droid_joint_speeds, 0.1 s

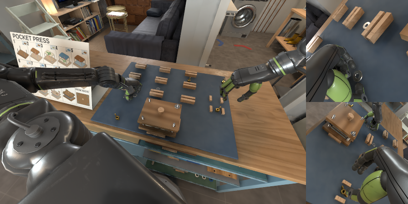R joints 88 17 -73 67 114 -87 -61, 503 -7 148, 1 -1 -100, -38 93 -1, 37, tips 16 21 124, 23 73 126, 6 72 125, -10 41 66, -22 39 59. L joints 90 100 -108 129 50 -46 48, 370 395 4, 3 0 -100, -100 -3 -3, 20, tips 16 -22 106, 17 -71 107, 6 -44 74, -10 -40 66, -21 -39 59. Torso joints 319. Base. Head 38 50. Camera 81 49 483, 51 39 -77, 61 -79 0

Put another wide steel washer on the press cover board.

[0.00, 0.00, 0.00, 0.00, 0.00, 0.00, 0.00, 0.62, 0.000, 0.000, 0.000, 0.000, 0.000, 0.000, 0.000, 0.000, 0.000, 0.000, 0.000, 0.000, 0.000, 0.000, 0.000, 0.00, 0.00, 0.00, 0.00, 0.00, 0.00, 0.00, 0.85, 0.000, 0.000, 0.000, 0.000, 0.000, 0.000, 0.000, 0.000, 0.000, 0.000, 0.000, 0.000, 0.000, 0.000, 0.000, 0.000, 0.000, 0.000, 0.00, 0.00, 0.00]
